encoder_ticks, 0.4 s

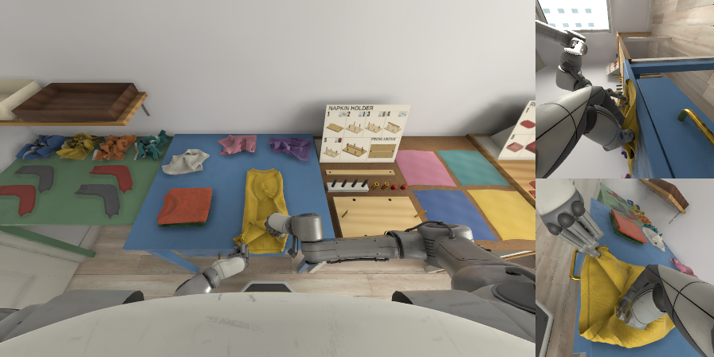R joints 28 41 -87 120 3 -51 46, 374 -28 799, 0 0 -100, 56 83 0, 0, tips 17 43 133, 18 58 134, 7 48 68, -11 47 60. L joints -31 28 -45 115 -11 -2 -51, 320 102 809, 84 -7 -53, -4 98 -19, 0, tips 17 -41 134, 18 -57 135, 7 -49 67, -11 -46 61. Torso joints 840. Base. Head 0 54. Camera 125 0 1529, 59 0 -81, 0 -100 0
2369,2512,1059,3410,2082,1469,2576,0,17,43,133,18,58,134,7,48,68,-11,47,60,1691,2372,1540,3362,1928,2031,1462,0,17,-41,134,18,-57,135,7,-49,67,-11,-46,61,840,0,0,2048,2049,2663

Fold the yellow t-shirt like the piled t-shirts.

2375,2549,1057,3444,2095,1508,2558,0,18,56,128,20,46,129,7,48,68,-11,47,60,1691,2372,1540,3362,1928,2031,1462,0,19,-57,128,21,-43,129,7,-49,67,-11,-45,61,840,0,0,2048,2048,2663
